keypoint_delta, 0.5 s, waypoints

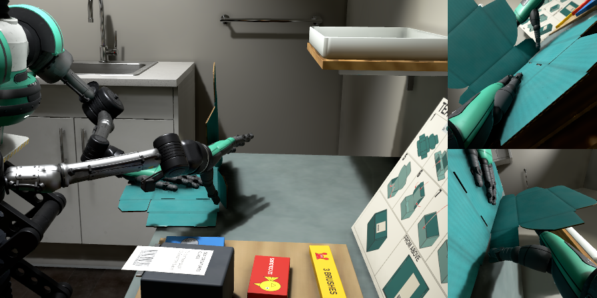R 40 379 1139, 71 66 24, 6 -39 92, 96, tips 79 27 109, 26 143 97, 4 153 102, -18 144 98, -40 123 85. L -136 499 1297, 44 90 -6, -89 44 15, 30, tips 55 -104 74, 27 -143 97, 4 -154 102, -18 -145 97, -40 -123 85. Base. Camera 1245, 0 26 97, 100 -1 0

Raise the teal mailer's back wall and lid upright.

R518506513524476487524477488t500492500i500500500m500500500r500500500l500500500 L504508500500498502474515505t499500501i500508508m502510509r501503504l500499499 B499500500
